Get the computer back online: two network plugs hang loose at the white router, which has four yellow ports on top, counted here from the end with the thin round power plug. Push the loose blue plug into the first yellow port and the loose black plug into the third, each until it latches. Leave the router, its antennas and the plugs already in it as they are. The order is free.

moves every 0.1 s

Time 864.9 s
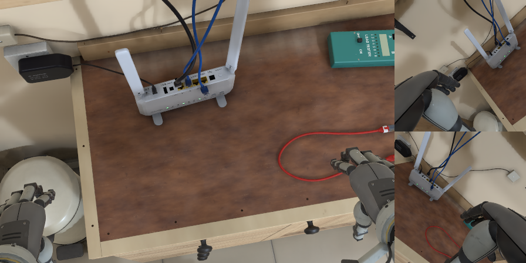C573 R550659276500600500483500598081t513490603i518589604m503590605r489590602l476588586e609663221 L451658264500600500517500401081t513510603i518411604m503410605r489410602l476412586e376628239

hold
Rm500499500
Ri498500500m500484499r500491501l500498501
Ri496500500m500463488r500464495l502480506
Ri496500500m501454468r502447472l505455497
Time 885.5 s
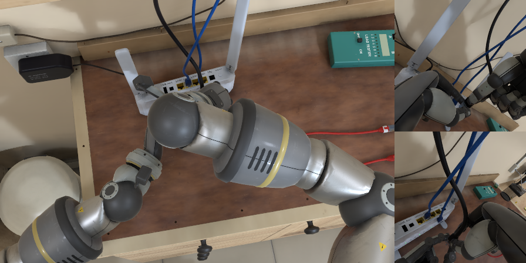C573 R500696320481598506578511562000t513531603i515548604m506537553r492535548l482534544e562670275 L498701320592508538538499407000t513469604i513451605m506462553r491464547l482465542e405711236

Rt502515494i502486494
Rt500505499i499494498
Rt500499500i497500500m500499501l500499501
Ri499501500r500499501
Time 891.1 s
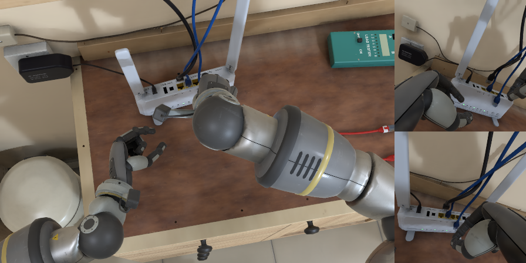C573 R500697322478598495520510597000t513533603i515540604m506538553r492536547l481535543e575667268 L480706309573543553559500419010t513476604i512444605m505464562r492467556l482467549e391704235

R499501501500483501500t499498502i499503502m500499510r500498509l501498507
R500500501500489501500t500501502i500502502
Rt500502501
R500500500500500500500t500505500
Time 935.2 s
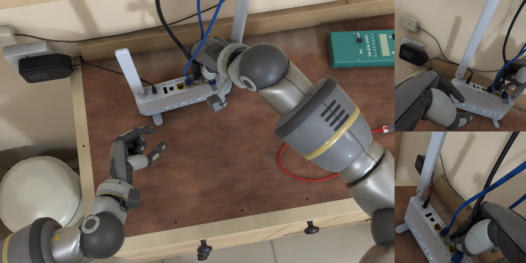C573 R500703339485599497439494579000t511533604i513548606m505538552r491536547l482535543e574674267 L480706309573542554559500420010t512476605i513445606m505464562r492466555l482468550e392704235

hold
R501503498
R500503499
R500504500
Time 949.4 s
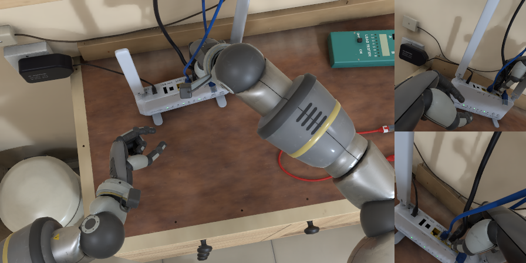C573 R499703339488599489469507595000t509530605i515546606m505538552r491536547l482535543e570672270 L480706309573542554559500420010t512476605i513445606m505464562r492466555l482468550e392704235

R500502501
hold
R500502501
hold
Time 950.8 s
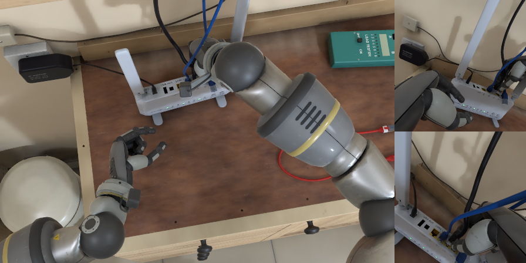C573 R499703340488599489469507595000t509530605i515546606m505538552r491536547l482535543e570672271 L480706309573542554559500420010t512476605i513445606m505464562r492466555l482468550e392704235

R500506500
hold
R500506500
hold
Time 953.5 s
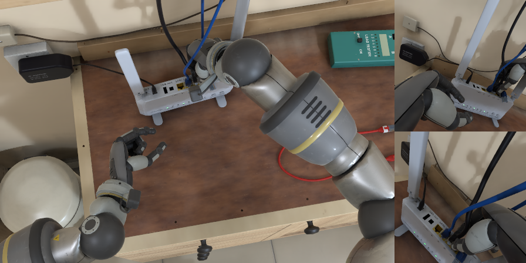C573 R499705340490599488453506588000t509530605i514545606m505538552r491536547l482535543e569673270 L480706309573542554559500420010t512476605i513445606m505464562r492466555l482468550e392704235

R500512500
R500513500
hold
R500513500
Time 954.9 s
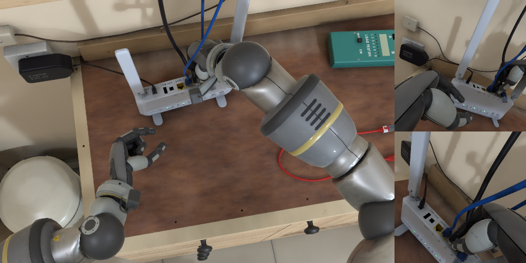C573 R499705340490599489453505588000t509530605i514545606m505538552r491536547l482535543e570674270 L480706309573542554559500420010t512476605i513445606m505464562r492466555l482468550e392704235

R501517499
R501517499
R501517499
R501518499
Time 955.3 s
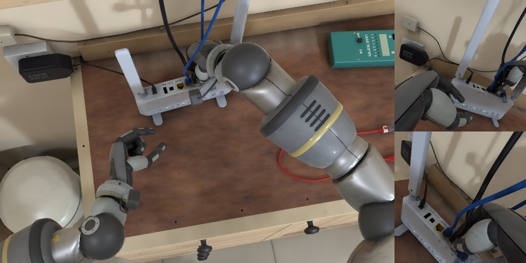C573 R499706339490599490453505588000t509530605i514545606m505538552r491536547l482535543e570674270 L480706309573542554559500420010t512476605i513445606m505464562r492466555l482468550e392704235

R501518499
hold
R501519499
hold
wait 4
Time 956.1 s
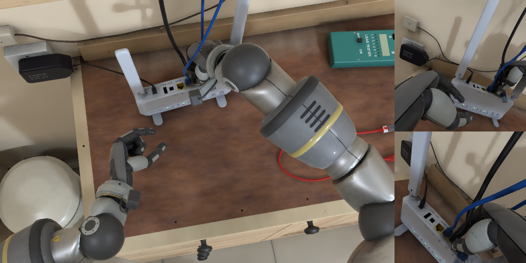C573 R499706339490599490454504588000t509530605i514545606m505538552r491536547l482535543e570674270 L480706309573542554559500420010t512476605i513445606m505464562r492466555l482468550e392704235

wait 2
R501517499
R501515499
R501513499
R501512498r500501500
Rt506529486i505474485m500499502r500500501l500500501
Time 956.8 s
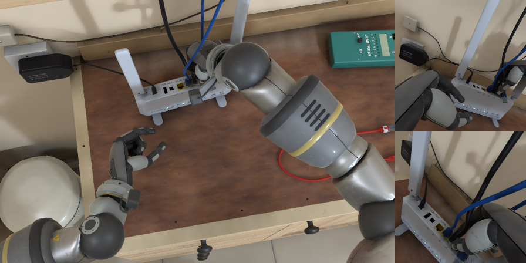C573 R499706339490599489454505588000t509531605i514545606m505538552r491536547l482535543e570674270 L480706309573542554559500420010t512476605i513445606m505464562r492466555l482468550e392704236

R501512499t504510496i501493496m500498506r500499505l501497503
Rt503495499i499507499m500500507l501498506
Rt504493499i499508499m500500508r500499507l500499503
Rt504493499i499508499m500500506r500499505l500500502
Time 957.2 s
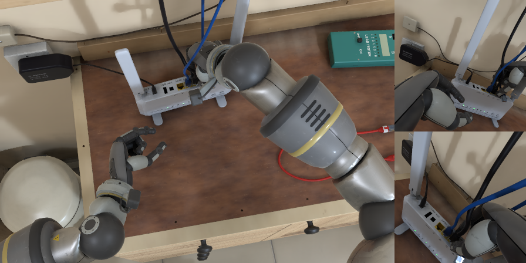C573 R499706339491599489453505588005t511527604i513551605m505537560r491534553l482533548e570674270 L480706309573542554559500420010t512476605i513445606m505464562r492466555l482468550e392704236

Rt503495500i499505500m500500504r500499504l500500501
Rt501498500i500501500r500500503
R501509500t500500501l500500501
R503505500t499502500l501500501
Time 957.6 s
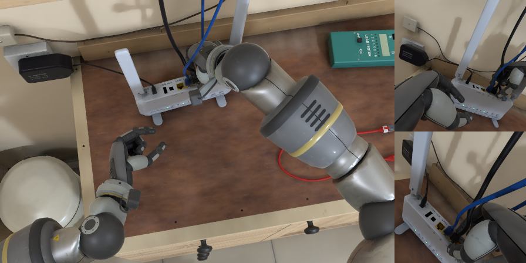C573 R499706339491599489453506588011t513523604i513555605m505537564r492533557l482533549e570674270 L480706309573542554559500420010t512476605i513445606m505464562r492466555l482468550e392704236

R505500500
R508497500498503503500m500500499
R510495498499506505500t500499500i500502500l500500501
R511495492499509507500t500498500m500499498r500501500
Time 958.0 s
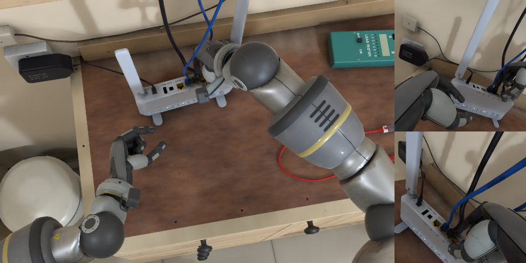C573 R502704339487598488457505590010t513524604i513555605m505537564r492533557l482533550e573674268 L480706310573542554559500420010t512476605i513445606m505464562r492466555l482468550e392704236

R511496486499512508500
R511499481498514509500
R511500479497514509500r500501500
R508501483499514510500
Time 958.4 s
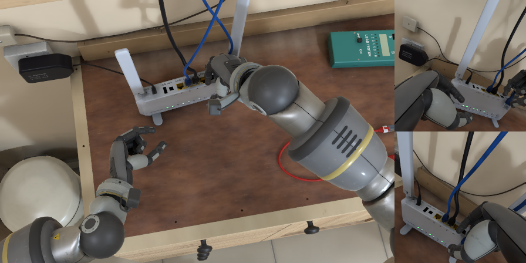C573 R506703331472596489474503597012t512522604i513556605m505536563r492534556l482533550e582675261 L480706310573542554559500420010t512476605i513445606m505464562r492466555l482468550e392704236

R506502488501515510500m500500499
R504504492502515510500r500500499
R502505495502515510500
R502506496502514510500
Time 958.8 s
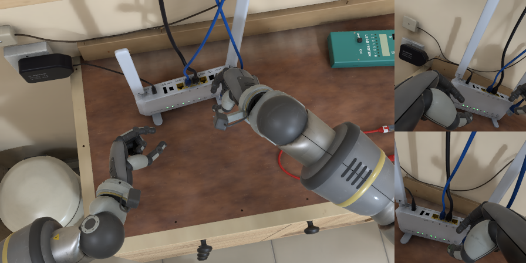C573 R507702328457590500496498600012t512522604i513556605m505536562r492534556l482533550e588677254 L480706309573542554559500420010t512476605i513445606m505464562r492466555l482468550e392704235

R502507496502514510500e508504488
R503508496502515510500
R502505496503515511500
R501505495503515511500m500500501
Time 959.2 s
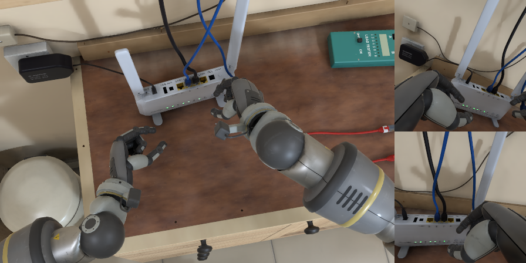C573 R508704326446583514518495598012t512522604i513556605m505536562r492534555l482533550e591679249 L480706309573542554559500420010t512476605i513445606m505464562r492466555l482468550e392704235

R501504495503515510500
R501504496503515510500
R501504496503515510500
R501504495503515510500
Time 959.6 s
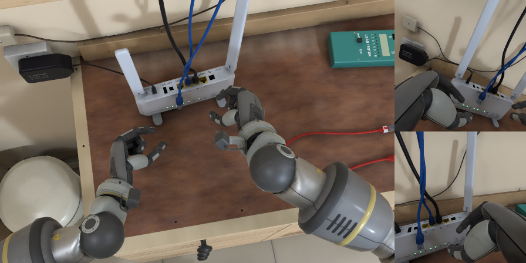C573 R508705325439573530540495592012t512522604i513557605m505536563r492534555l482533550e591685246 L480706310573542554559500420010t512476605i513445606m505464562r492466555l482468550e392704235

R501504495503515510500
R501504496503514510500e496513496
R501504496503514509500
R501504496503515509500
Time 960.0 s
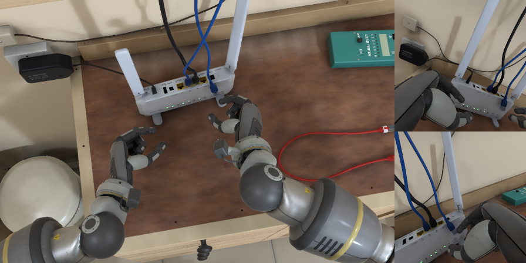C573 R509706323438563547559498581012t512522604i513557605m505536563r492534555l482533550e590691243 L480706310573543554559500420010t512476605i513445606m505464562r492466555l482468550e392704235

R500504495503514509500
R500503497502509506500
hold
hold
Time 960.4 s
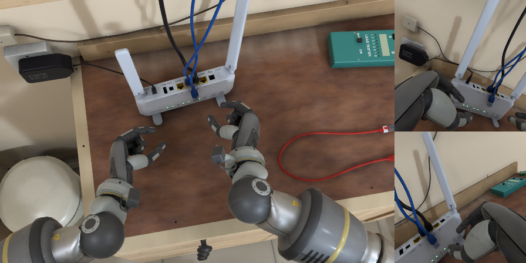C573 R509707322439556557569502572012t512522604i513557605m505536563r492534555l482533550e587696242 L480706310573542554559500420010t512476605i513445606m505464562r492466555l482468550e392704235

R500500500
hold
hold
hold
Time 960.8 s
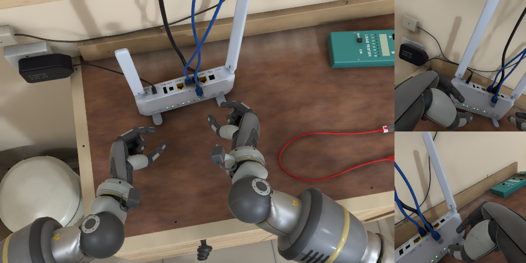C573 R509707322439556557569502572012t512522604i513557605m505536563r492534555l482533550e587696242 L480706310573542554559500420010t512476605i513445606m505464562r492466555l482468550e392704235

hold
hold
hold
hold
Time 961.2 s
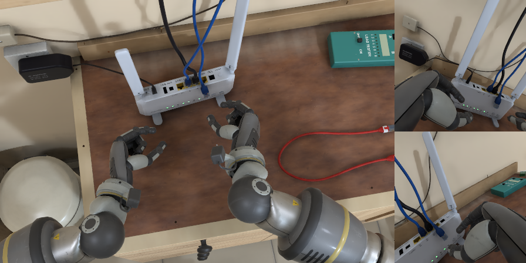C573 R509707322439556557569502572012t512522604i513557605m505536563r492534555l482533550e587696242 L480706310573542554559500420010t512476605i513445606m505464562r492466555l482468550e392704235

hold
hold
hold
hold
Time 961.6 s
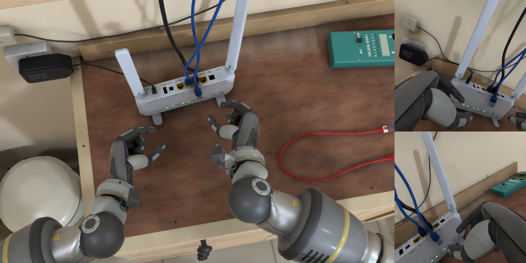C573 R509707322439556557569502572012t512522604i513557605m505536563r492534555l482533550e587696242 L480706310573542554559500420010t512476605i513445606m505464562r492466555l482468550e392704235

hold
hold
hold
hold
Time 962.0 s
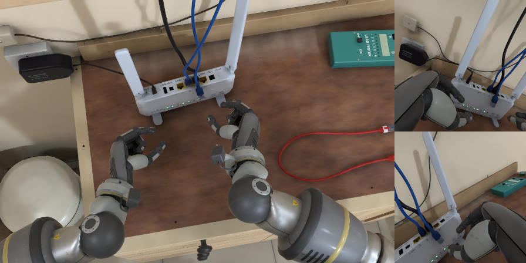C573 R509707322439556557569502572012t512522604i513557605m505536563r492534555l482533550e587696242 L480706310573542554559500420010t512476605i513445606m505464562r492466555l482468550e392704235

R497504502504506501500 L500496501497502506500t500501500i500499500
R494506503509511501500 L499492503493504512500
R491508503511514502500 L499490504491504515500e499472522
R492507503511514502500 L499490503491504515500e501471522
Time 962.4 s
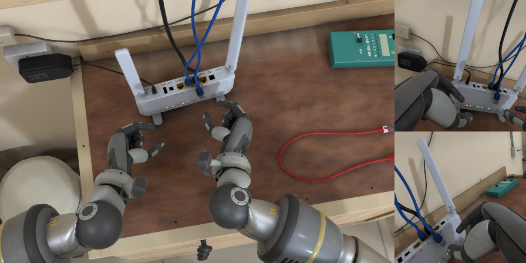C573 R507709324449547572580495560012t512522604i513557605m505536563r492534555l482533550e580704242 L480704310567559546555502417011t512477605i513444606m505463562r492466555l482468550e391697241

R492507504511514502500 L500489503492505515500
R492508504511514501500e472521503 L499490503492505515500
R492508504511514501500e471519503 L500490503491504515500
R492506504511514502500e470517503 L500490503491504515500
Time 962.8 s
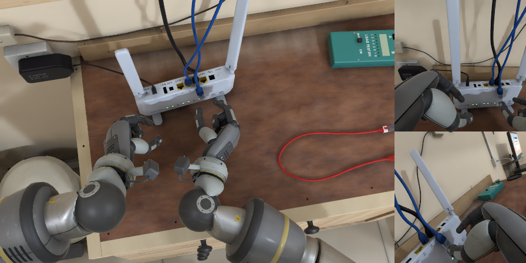C573 R504712326464533587590489541012t512522604i513557605m505536563r492534555l482533550e568713243 L479700311554577533549502413011t512477605i513444606m505463562r492466555l482468550e393686249

R492506504511514502500 L500490504492505515500
R492506505510512501500 L500490503492505515500
R495506508506508501500 L500491503491504515500
R497504510 L501491504491504515500
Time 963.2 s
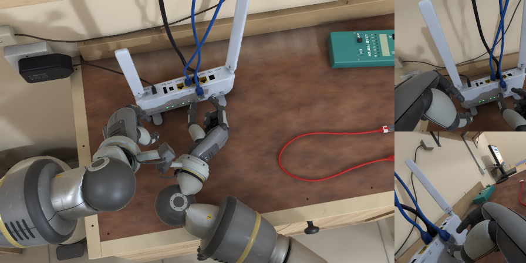C573 R502714329477522595596487526012t512522604i513557605m505536563r492534555l482533550e557718244 L478697312537591519543501410011t512477605i513444606m505463562r492466555l482468550e398676256

R498502510 L500491504492504515500
R497502509 L500491503492504514500e514477511
R498502506 L500494501495503509500
L500498501
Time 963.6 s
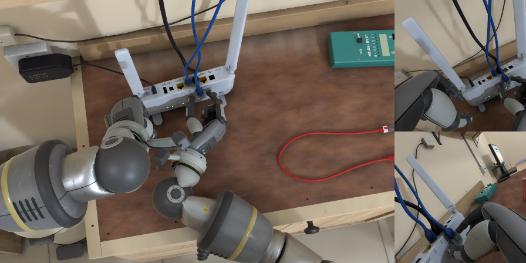C573 R501714332477521595596487526012t512522604i513557605m505536563r492534555l482533550e555718245 L478694312522597509538500407011t512477605i513444606m505463562r492466555l482468550e403668260

hold
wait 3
L500501503
hold
hold
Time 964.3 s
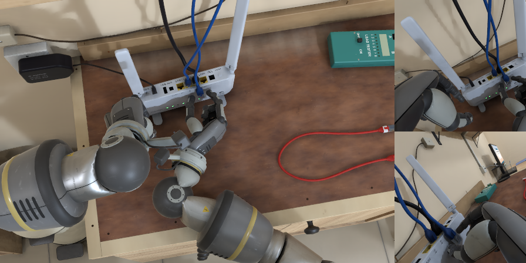C573 R501714332477521595596487526012t512522604i513557605m505536563r492534555l482533550e555718246 L478694313523597509538500408011t512477605i513444606m505463562r492466555l482468550e403668260

L500501502
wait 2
R500503502t500502500i499498500
R500504503t500503500i500498500m500500499
Rt501513497i501489497m500500498r500500498l500500498
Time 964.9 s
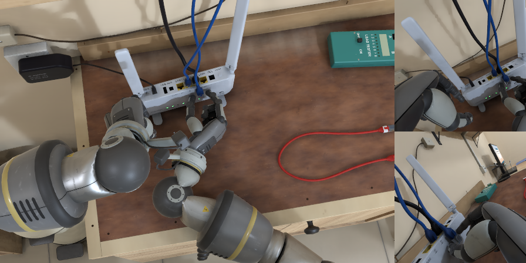C573 R501714332477521595596487526008t513525604i513555605m505536562r492534555l482533550e555718246 L478694313523597510538500408011t512477605i513444606m505463562r492466555l482468550e403668260

Rt500501500i500499500m500501500r500499500l501500500
Rt500502501i500499501m500500501l500500501
Rt500503500i500497500m500500501l500500501
Rt502516494i503484494m500500498r500500498l500500498
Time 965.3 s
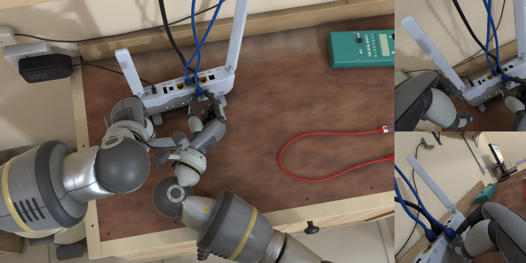C573 R501714332477521595596487526002t513529604i513551605m505537562r492533555l482533550e554718246 L478694313523597509538500408011t512477605i513444606m505463562r492466555l482468550e403668260

Rt503527487i505474487m500500497
Rr500500497
Rm500500497l501500498
Rr500500498
Rt504524488m500500497r500500498l501500498
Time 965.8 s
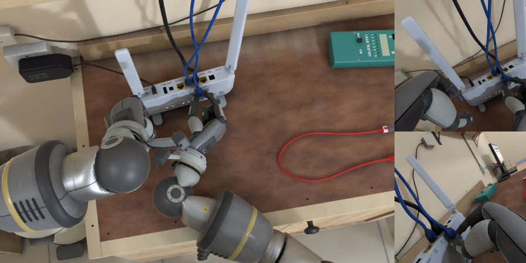C573 R501714332477521595596487526000t512532603i514549604m505537558r492533552l483533547e554718246 L478694313523597509538500408011t512477605i513444606m505463562r492466555l482468550e403668260

Rr500500498l500500498
hold
R501502498500498501500m500500498r500500498l500500498
R502500494501495503500 L501501503
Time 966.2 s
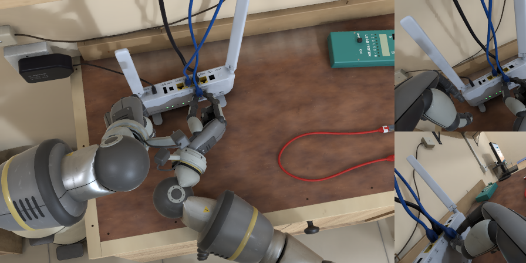C573 R500714332474520595595488528000t513532603i514550604m505537555r492533549l482533545e555718245 L478694313523597509538500408011t512477605i513444606m505463562r492466555l482468550e403668260

R503499490502494504500 L507501505499500502500
R503497489502495504500m500501498r500501499l500501499 L514502506498500504500
R500492491503494505500e506505486 L515504509497499504500
R497493491503493505500e503509482 L513505510497499504500
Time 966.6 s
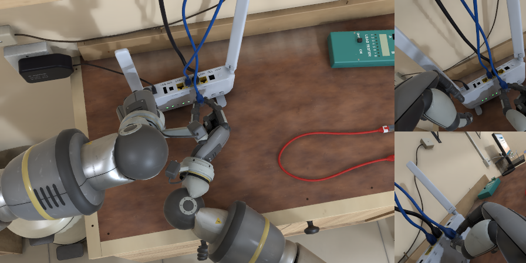C573 R501712328465515592593494536000t513532603i514550604m506538553r492534548l482534543e560719241 L482695316518598506539499408011t512477605i513444606m505463562r492466555l482468550e409667263

R495492490503493506500e501510482 L515505509497500504500
R495491491503493506500r499501499l500501499e499509483 L516505509497500504500
R494491491504493506500e499509482 L515506509497500504500
R495492492504493505500e499508483 L513505508498499504500
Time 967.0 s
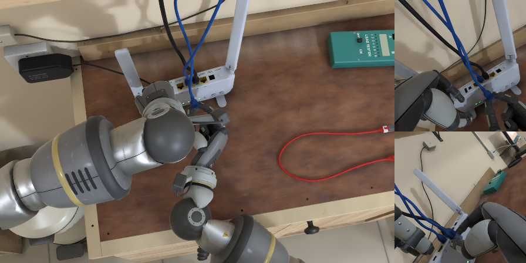C573 R498707324454507589589499546000t513532603i514550604m506538553r491535547l482535543e560723233 L489697320512599502539497408011t512477605i513444606m505463562r492466555l482468550e419665265

R497495494502496503500e499505489 L509504505
R499499498r500501500 L503502502499500501500
hold
hold
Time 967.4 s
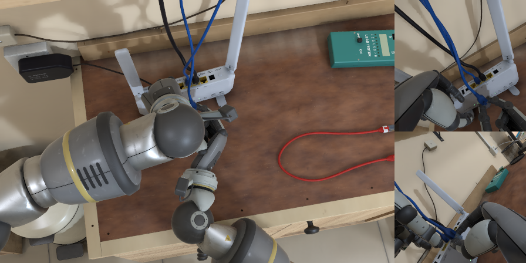C573 R497706323452505588588500548000t513532603i514550604m506538553r492535547l482535543e560724231 L490697321510599501539497408011t512477605i513444606m505463562r492466555l482468550e423665266

hold
hold
hold
R500502500 L500501499
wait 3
